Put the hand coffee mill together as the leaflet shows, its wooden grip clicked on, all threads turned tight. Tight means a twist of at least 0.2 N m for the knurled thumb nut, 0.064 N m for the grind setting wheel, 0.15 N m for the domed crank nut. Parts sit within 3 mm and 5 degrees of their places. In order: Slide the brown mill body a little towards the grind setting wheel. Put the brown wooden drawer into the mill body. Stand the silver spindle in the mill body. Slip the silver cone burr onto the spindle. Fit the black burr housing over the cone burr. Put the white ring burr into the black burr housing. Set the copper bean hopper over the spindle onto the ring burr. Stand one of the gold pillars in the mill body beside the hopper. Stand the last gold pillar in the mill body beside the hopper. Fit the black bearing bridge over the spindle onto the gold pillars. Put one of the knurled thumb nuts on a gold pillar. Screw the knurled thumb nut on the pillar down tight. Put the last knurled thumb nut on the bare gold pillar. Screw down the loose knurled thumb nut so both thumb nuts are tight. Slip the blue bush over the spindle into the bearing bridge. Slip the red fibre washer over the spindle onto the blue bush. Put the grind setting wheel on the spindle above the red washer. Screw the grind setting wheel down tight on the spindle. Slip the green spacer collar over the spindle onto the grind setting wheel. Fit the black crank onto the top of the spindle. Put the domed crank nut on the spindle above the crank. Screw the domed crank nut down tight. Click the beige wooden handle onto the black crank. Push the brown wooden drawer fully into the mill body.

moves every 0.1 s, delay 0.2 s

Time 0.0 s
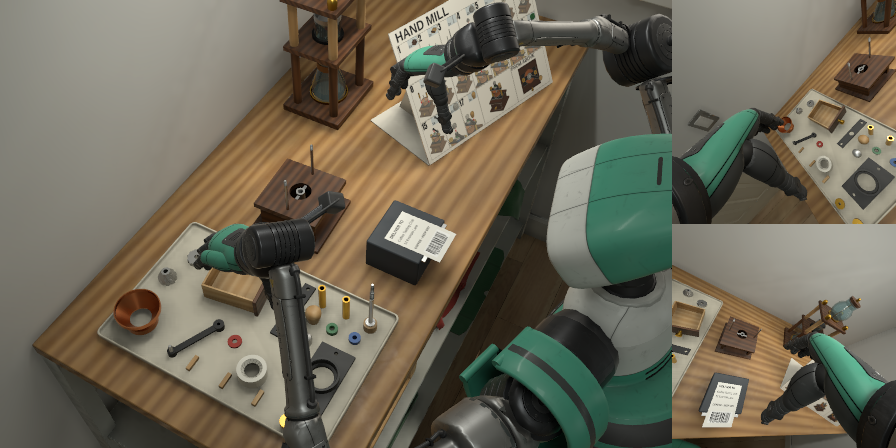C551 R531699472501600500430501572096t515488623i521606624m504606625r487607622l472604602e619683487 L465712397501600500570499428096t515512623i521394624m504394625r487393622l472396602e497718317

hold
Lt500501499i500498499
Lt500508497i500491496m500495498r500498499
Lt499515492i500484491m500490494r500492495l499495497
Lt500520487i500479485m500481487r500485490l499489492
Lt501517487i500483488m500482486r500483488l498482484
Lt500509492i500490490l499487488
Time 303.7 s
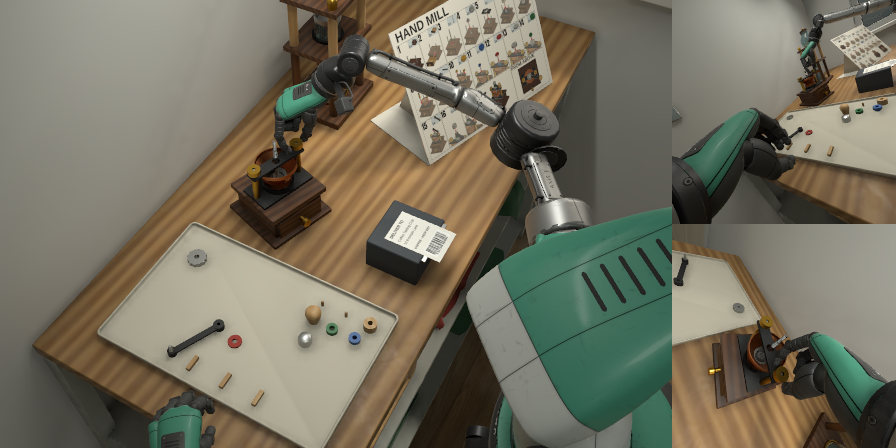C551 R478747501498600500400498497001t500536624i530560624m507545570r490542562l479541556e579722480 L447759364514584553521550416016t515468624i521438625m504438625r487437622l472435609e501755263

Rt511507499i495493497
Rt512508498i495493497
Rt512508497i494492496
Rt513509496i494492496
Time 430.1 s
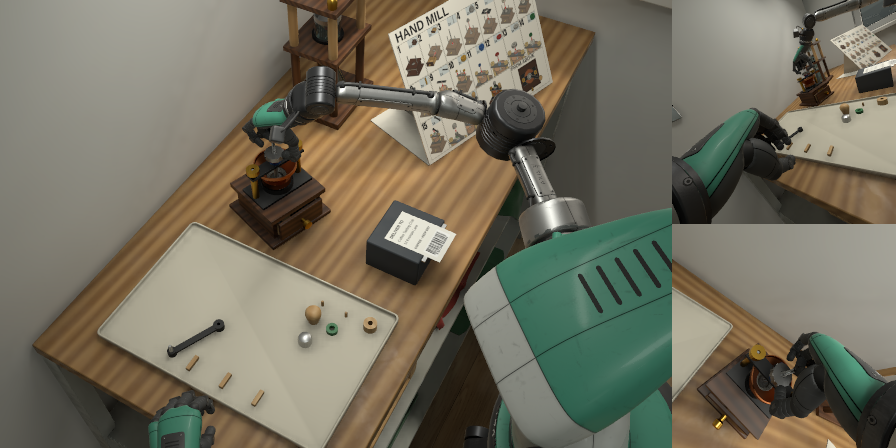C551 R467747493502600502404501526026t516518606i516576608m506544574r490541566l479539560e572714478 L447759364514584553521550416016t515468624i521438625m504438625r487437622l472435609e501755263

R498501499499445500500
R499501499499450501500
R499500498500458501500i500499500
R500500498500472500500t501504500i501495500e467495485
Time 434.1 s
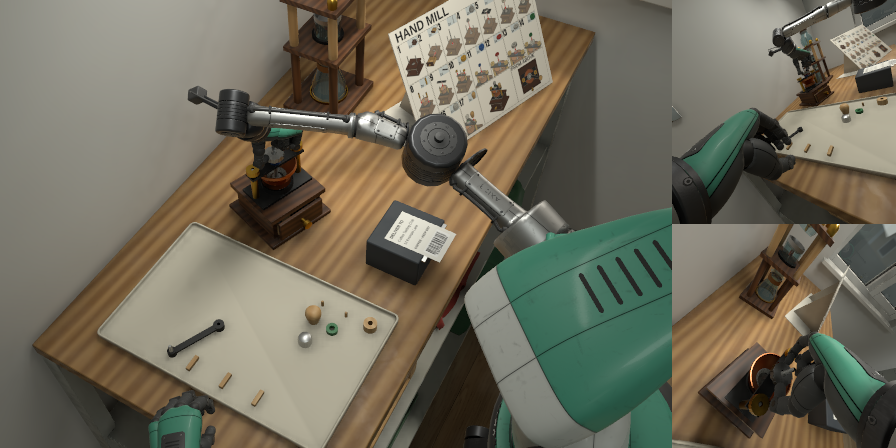C551 R468747492501600499558500581021t517521607i517569609m506545563r490542556l478541551e535707456 L447759364514584553521550416016t515468624i521438625m504438625r487437622l472435609e501755263

Rt499498500i499508499m500499506r500498506l500499503
R500500500i499505499m500500506
Rt500501499i500500499m500500506l501499505
R500499500500494500500i500498500m500500506r500500502
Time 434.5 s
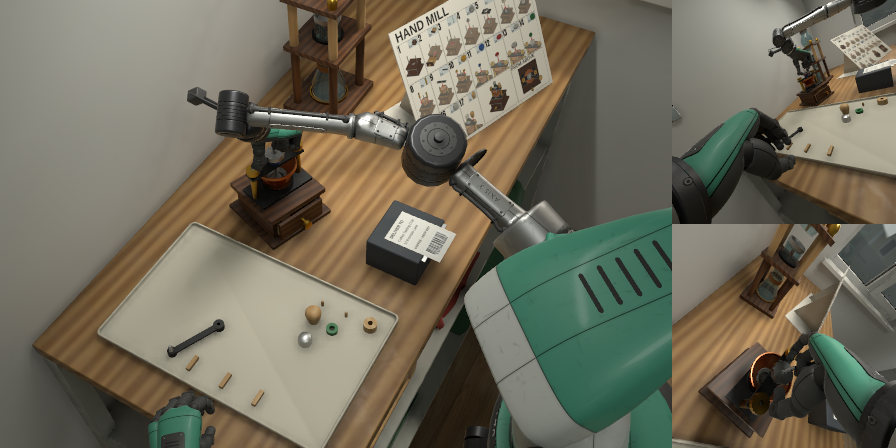C551 R468748492502600499558500581028t516517607i516577608m506544568r490540561l478540554e535707456 L447759364514584553521550416016t515468624i521438625m504438625r487437622l472435609e501755263

R500497501500482500500r500500502l501499504
R500496502500467500500r500500502l500500502
R501497502500454500500r500500502l500500502
R501499502500446500500r500500502
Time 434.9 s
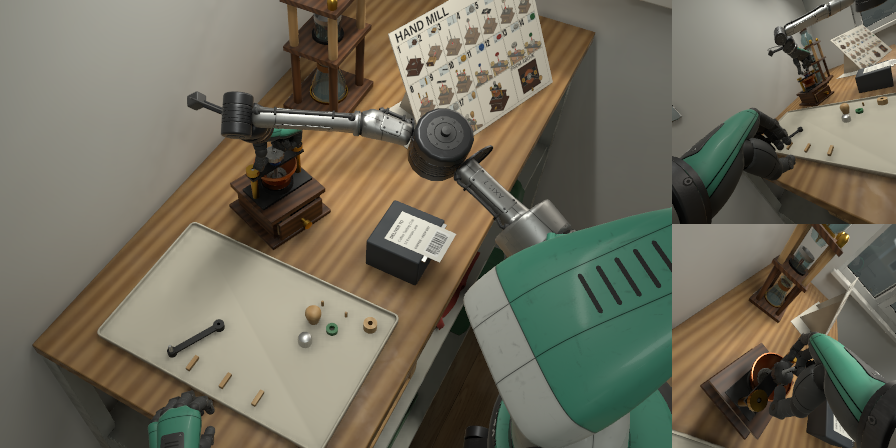C551 R467747493502600500529500596027t516518606i516576608m506544574r490540564l479539559e542706461 L447759364514583553521550416016t515468624i521438625m504438625r487437622l472435609e501755263

R500499501500443500500e550507530
R499499501500443500500
R499500500500443500500e542512519
R500501500500442500500
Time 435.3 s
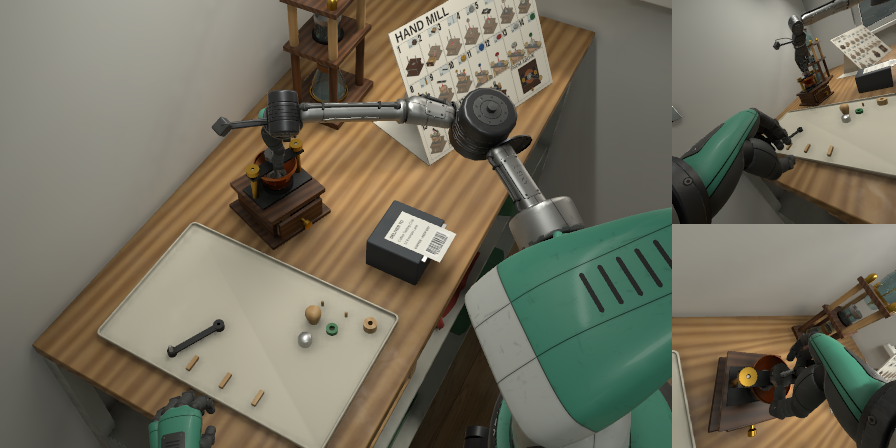C551 R467747493502600501460500592027t516518606i516576608m506544574r490540566l478539560e561709473 L447759364514584553521550416016t515468624i521438625m504438625r487437622l472435609e501755263

R500500501500442500500
R500500501500443500500
R499500501499445500500
R499501500499445499500e488503497
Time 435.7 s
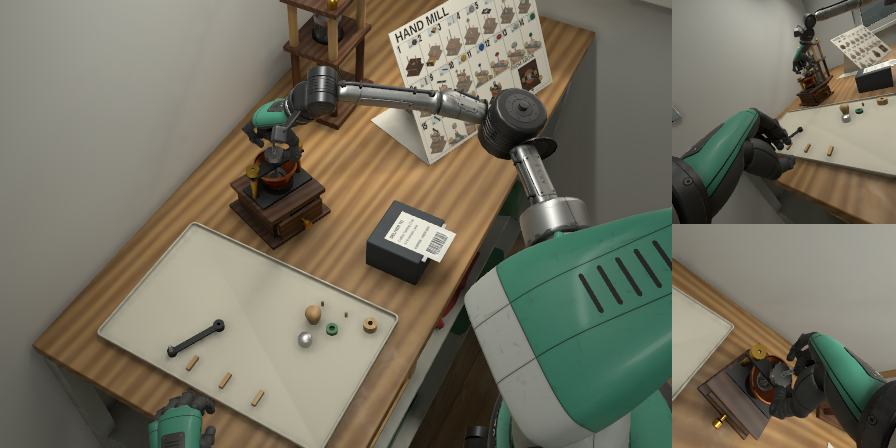C551 R467747493501600502406500534027t516518606i516576608m506544574r490540566l478539560e572714478 L447759364514584553521550416016t515468624i521438625m504438625r487437622l472435609e500755263

R498501499499445499500
R499500499499447500500
R499501498499454501500
R500501498500465501500
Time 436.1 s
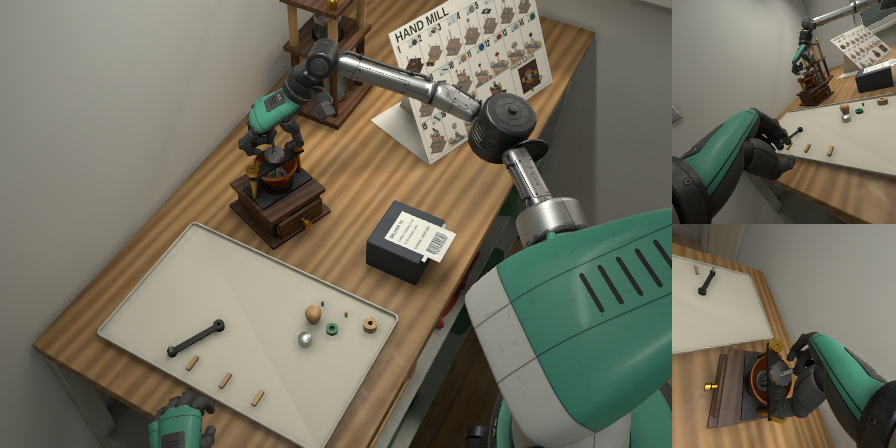C551 R467747493500600501409501460027t516518606i516576608m506544574r490540566l478539560e563715476 L447759364514584553521550416016t515468624i521438625m504438625r487437622l472435609e501755263

R500500499500481500500
hold
hold
R501500500
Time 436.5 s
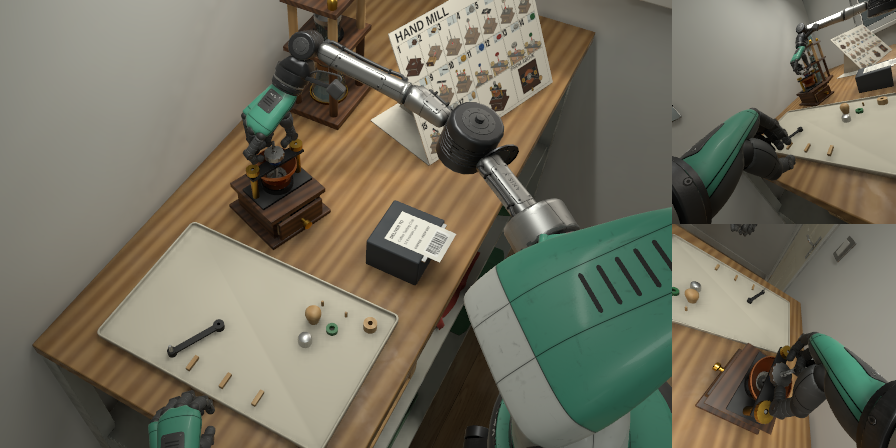C551 R466747493499600500426499433027t516518606i516576608m506544574r490540566l478539560e552716471 L447759364514584553521550416016t515468624i521438625m504438625r487437622l472435609e501755263

hold
hold
hold
hold
R501499501
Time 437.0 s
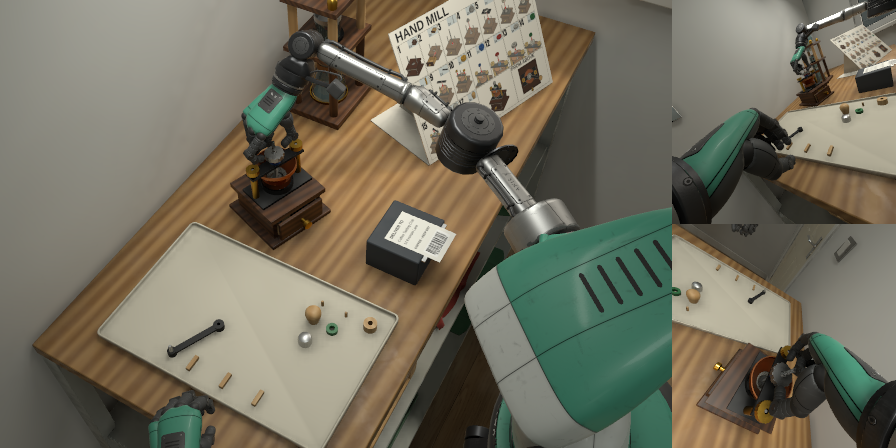C551 R467747493499600501426500433027t516518606i516576608m506544574r490540566l478539560e552716471 L447759364514584553521550416016t515468624i521438625m504438625r487437622l472435609e501755263

hold
R500500501
R500500500
hold
Ri500499500
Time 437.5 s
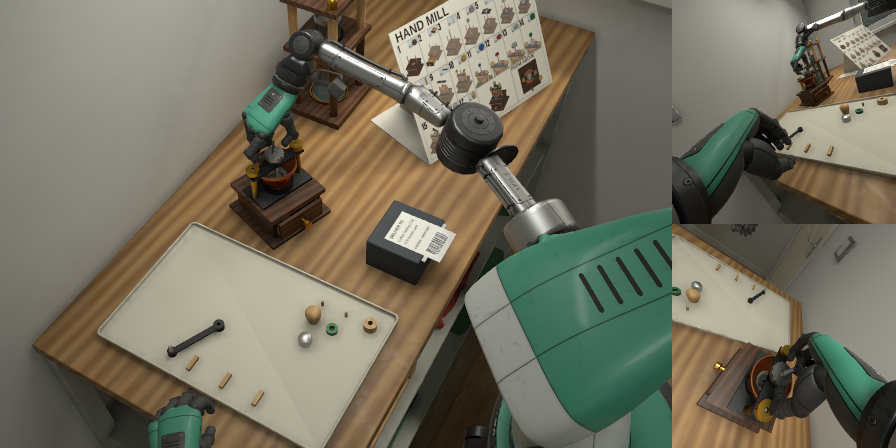C551 R467747493499600501426500433027t516518606i516576608m506544574r490540566l478539560e552716471 L447759364514584553521550416016t515468624i521438625m504438625r487437622l472435609e501755263

Rt501505500i501495500
hold
R500500500501509500500i500495500
R500502501501523500500t500502500i500495500e531499514
R501501501500538500500i501495500
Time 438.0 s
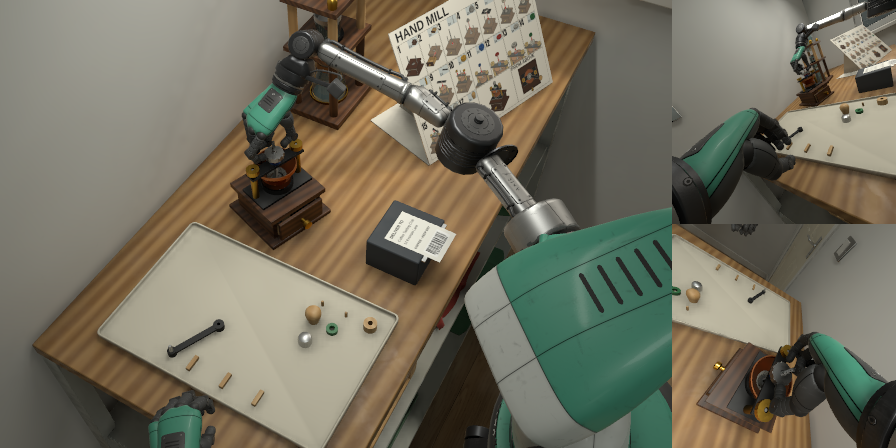C551 R467747493499600501425500434021t517522606i517571608m506544574r490540566l478539560e554716472 L447759364514584553521550416016t515468624i521438625m504438625r487437622l472435609e501755263

R502500501500548501500t499496500i500498500
R501500500500553501500t500502499i500498499l500500499
R501500500500554501500i500497498m500500497r500501498l501500498
R501499501500555501500t501505499r500500497l501500497e511491500
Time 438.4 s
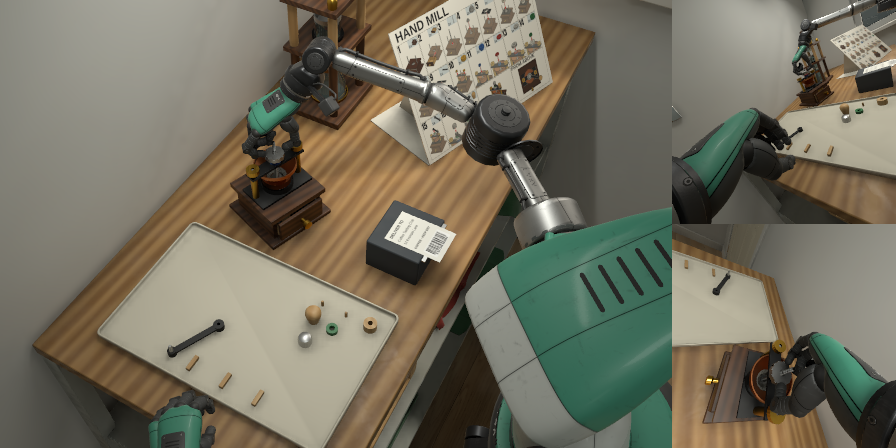C551 R467748493501600502400501493020t516521606i517568608m506544574r490540566l478539560e569715477 L447759364514584553521550416016t515468624i521438625m504438625r487437622l472435609e501755263

R501499500500557502500i501495498m500500497
R500499500500558501500t500504499m500500497r500500497l500500498
R500499499500558501500t499505499i501493498m500500497r500500497l500500498
R500500499500558500500m500500497l500500498
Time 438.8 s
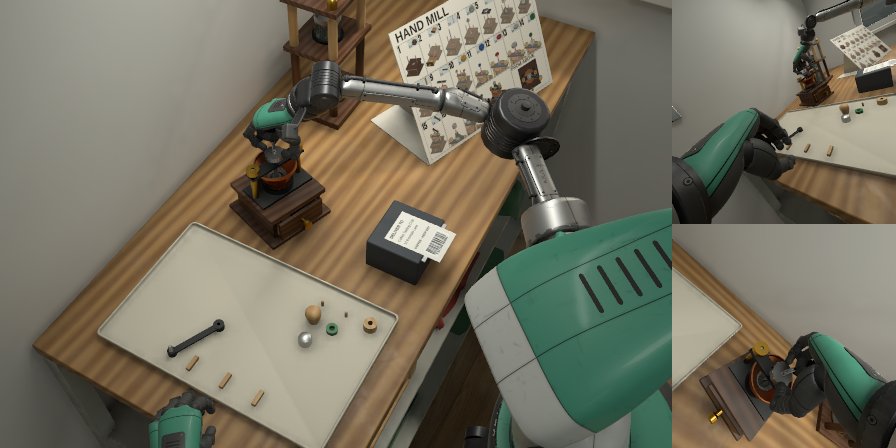C551 R468748493501600501424500565018t517523607i517568607m506544570r490540562l479539557e570712477 L447759364514584553521550416016t515468624i521438625m504438625r487437622l472435609e500755263

R500500499500559500500t500506498i501492497m500500497r500501497l501501498e455484478
R500500499500559500500
R499500499500558500500t501507497i502491496m500500497r500501498l500501498
R499501499499553499500e450498464
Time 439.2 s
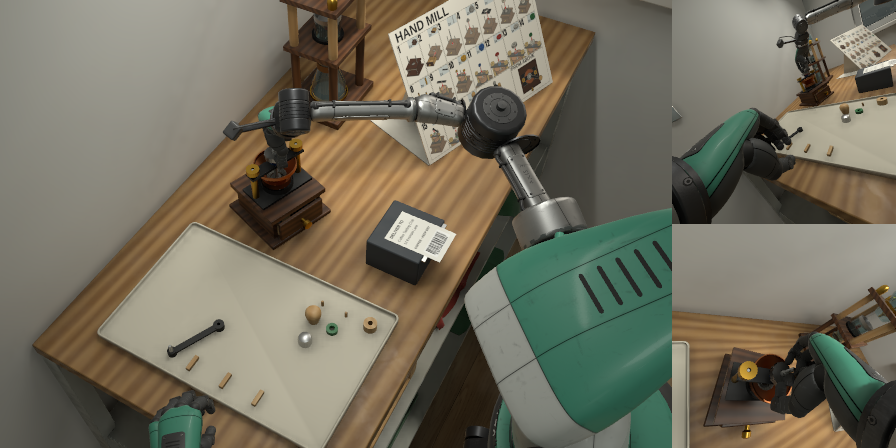C551 R468747493500600500496500600018t516523607i517568608m506544566r490541559l479540554e554706469 L447759364514584553521550416016t515468624i521438625m504438625r487437622l472435609e501755263

R500501498499545499500m500501498r500501498l500501498
R500501498499531499500t501504498i501495498r500500499l500500499
R500501498499515499500t500500499i499500500m500500501r500500501l500500501
Rt500499500i500501500
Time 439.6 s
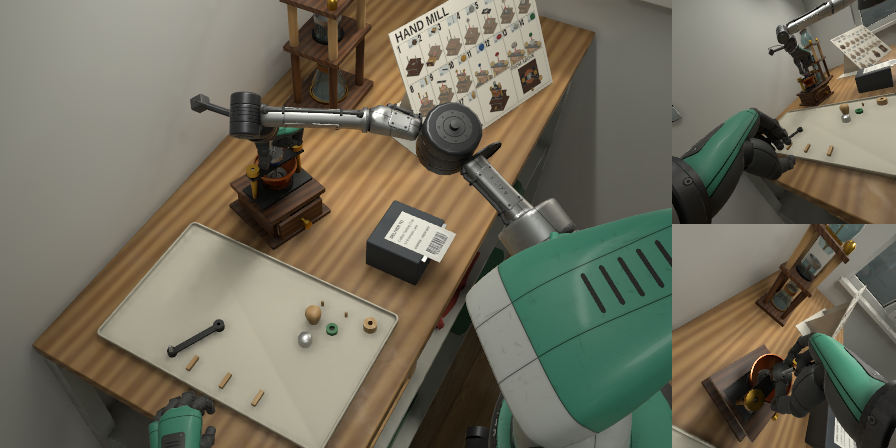C551 R468747493501600500552500585018t516523607i517568608m506544564r490541557l478541552e537707457 L447759364514584553521550416016t515468624i521438625m504438625r487437622l472435609e501755263

Rt500498500i500502500r500500501
Rt500497500i500503500
R500500499500500500500t499496500i499503500
Rt500496500i499506500m500499504r500500502l500500502
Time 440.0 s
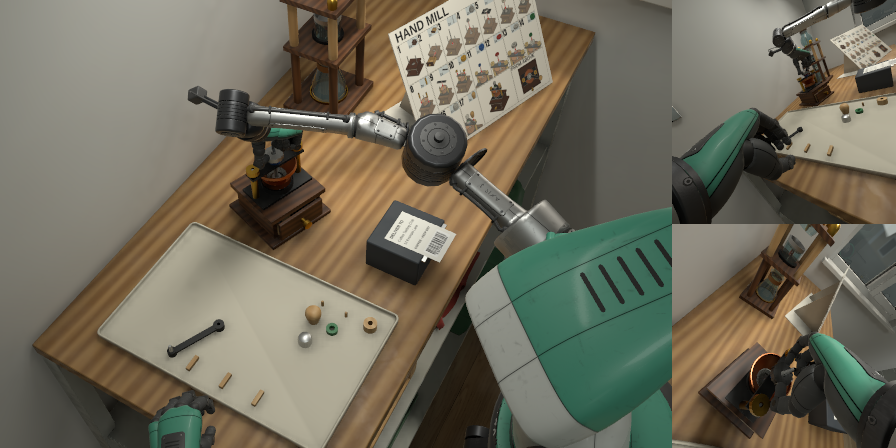C551 R468748493501600499558500581020t516522607i517570608m506544565r490541559l478541553e535707456 L447759364514584553521550416016t515468624i521438625m504438625r487437622l472435609e501755263

Rt500498500m500500506r500500504
Ri500503500m500500506l501498503
Rm500500505r500501503l501498503
R500498501500493500500r500500502l501499503
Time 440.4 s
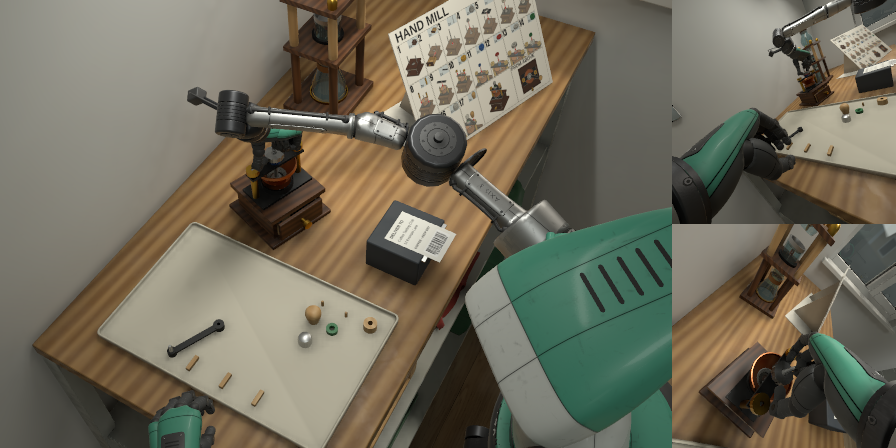C551 R468748492501600499558500581027t516518607i516576608m506544571r490541562l478540556e535707456 L447759364514584553521550416016t515468624i521438625m504438625r487437622l472435609e501755263

R500497501500480500500r500500502
R500496502500465500500m500500501l500500502
R501498502500452500500r500499502e545496533
R501499502500445500500
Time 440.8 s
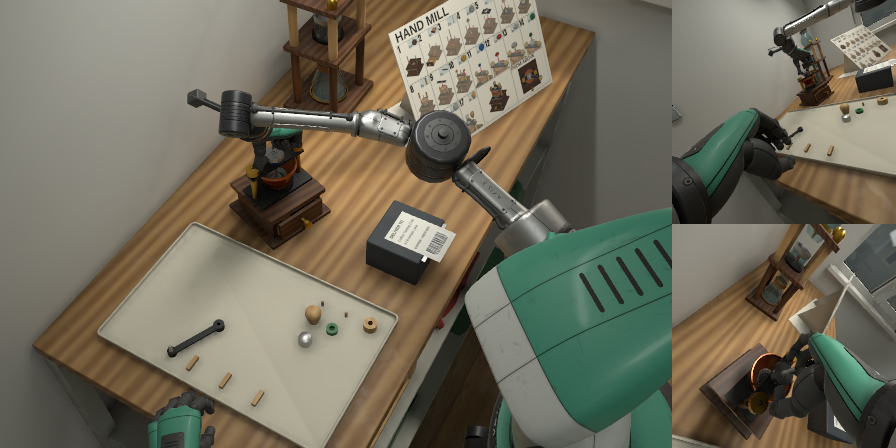C551 R467747493502600500535500594027t516518607i516576608m506543574r490541565l479539559e542706462 L447759364514583553521550416016t515468624i521438625m504438625r487437622l472435609e501755263

R501500501500443500500
R500499501500443500500e546511524
R499499501500443500500
R499500500500443499500
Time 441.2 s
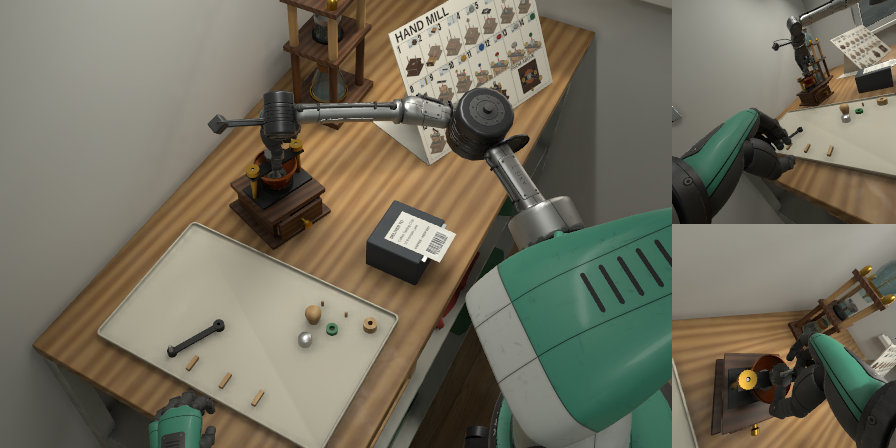C551 R468747493502600501458500591027t516518607i516576608m506543574r490540566l479539560e562708473 L447759364514584553521550416016t515468624i521438625m504438625r487437622l472435609e501755263

R500501501500443500500
R500501501500443500500e513512506
R499500501499444500500
R499500500499445500500
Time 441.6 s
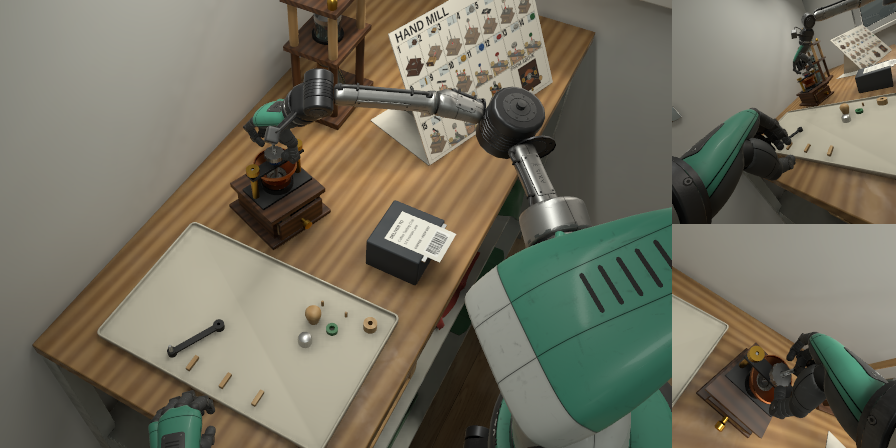C551 R467747493501600502409500542027t516518607i516576608m506543574r490540566l479539560e572714478 L447759364514584553521550416016t515468624i521438625m504438625r487437622l472435609e501755263

R499501500499445500500
R499501499499448500500e463498489
R498500498499455500500
R499499498500467501500t500505500i500495500
